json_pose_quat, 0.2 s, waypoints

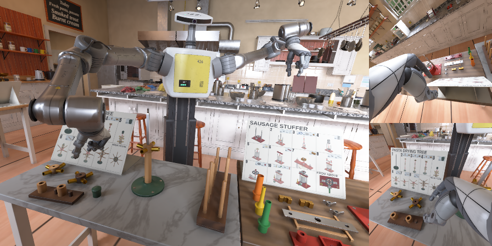R 532 -491 204, -23 -50 -83, -87 49 -5, 25, tips 14 22 134, 17 79 135, 7 47 80, -11 43 71. L 427 421 504, 0 0 -100, -100 0 0, 24, tips 14 -23 134, 17 -78 135, 7 -47 80, -11 -43 71. Base. Camera 1129 -313 471, -93 26 -27, 26 97 6
{"right": {"position": [0.532, -0.491, 0.204], "rotation": [0.236, 0.479, -0.829, 0.167], "gripper": 0.025, "thumb": [0.014, 0.022, 0.134], "index": [0.017, 0.079, 0.135], "middle": [0.007, 0.047, 0.080], "ring": [-0.011, 0.043, 0.071]}, "left": {"position": [0.427, 0.421, 0.504], "rotation": [0.001, 0.707, -0.707, -0.001], "gripper": 0.024, "thumb": [0.014, -0.023, 0.134], "index": [0.017, -0.078, 0.135], "middle": [0.007, -0.047, 0.080], "ring": [-0.011, -0.043, 0.071]}, "base": [0.000, 0.000, 0.000]}

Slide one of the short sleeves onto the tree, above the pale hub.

{"right": {"position": [0.515, -0.517, 0.153], "rotation": [0.238, 0.538, -0.789, 0.177], "middle": [0.006, 0.047, 0.080]}, "left": {"index": [0.016, -0.079, 0.135], "middle": [0.007, -0.047, 0.081]}}
